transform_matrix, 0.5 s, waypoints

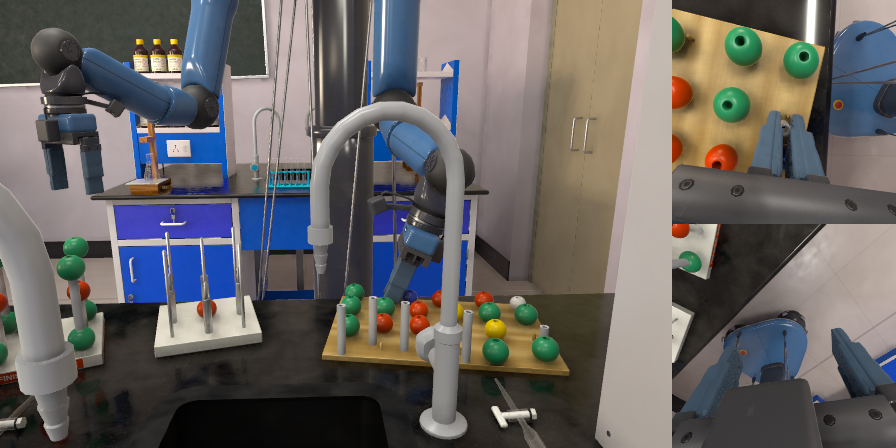R 487 -250 1002, 0 0 -100, -10 -99 0, 94. L 331 292 827, 12 -35 -93, -95 -32 0, 10. Base. Camera 1067 521 1135, -88 -40 -24, -41 91 -1
right matrix: 0.995 -0.102 -0.001 0.487 -0.102 -0.995 0.001 -0.250 -0.001 -0.001 -1.000 1.002; gripper: 0.094
left matrix: 0.295 -0.948 0.123 0.331 -0.879 -0.319 -0.354 0.292 0.375 -0.003 -0.927 0.827; gripper: 0.010
base: 0.000 0.000 0.000

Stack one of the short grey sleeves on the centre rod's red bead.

left matrix: 0.296 -0.947 0.123 0.334 -0.879 -0.320 -0.353 0.288 0.374 -0.004 -0.927 0.852; gripper: 0.008
